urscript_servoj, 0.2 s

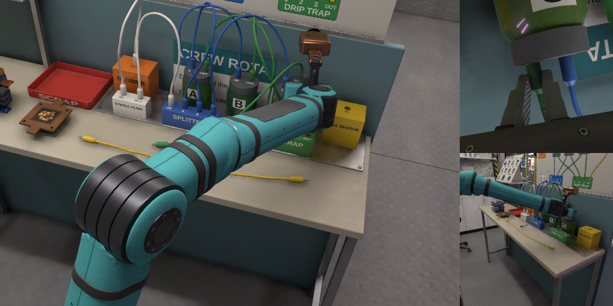R joints 12 20 88 78 36 -91, 1016 -65 159, 84 41 -36, -44 90 0, 15. Camera -41 -331 860, 69 29 -67, 45 -89 7
servoj([0.2021, 0.3453, 1.5277, 1.3692, 0.6259, -1.5946])
rq_move(221)

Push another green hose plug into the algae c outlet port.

servoj([0.2028, 0.3453, 1.5250, 1.3646, 0.6276, -1.5885])
rq_move(187)
